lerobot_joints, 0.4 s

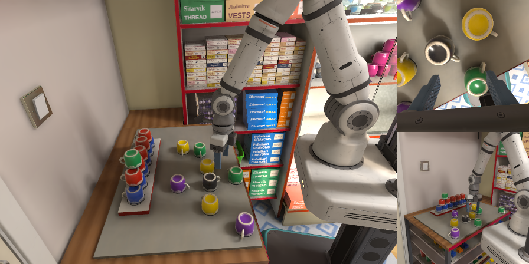R joints -8 23 132 1 25 20, 438 54 919, 0 0 -100, -22 -98 0, 68. Torso joints 539. Base. Camera 366 706 1441, 20 -83 -53, -98 -21 -4
{"j1.pos": -7.9, "j2.pos": 23.1, "j3.pos": 132.0, "j4.pos": 0.7, "j5.pos": 24.9, "j6.pos": 19.7, "grip.pos": 62, "t1.pos": 538.8, "forward.pos": 0.0, "left.pos": 0.0, "turn_left.pos": 0.0}

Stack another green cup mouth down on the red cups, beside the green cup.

{"j1.pos": -7.2, "j2.pos": 23.8, "j3.pos": 139.9, "j4.pos": -0.3, "j5.pos": 16.7, "j6.pos": 3.4, "grip.pos": 62, "t1.pos": 538.8, "forward.pos": 0.2, "left.pos": 0.0, "turn_left.pos": 0.0}
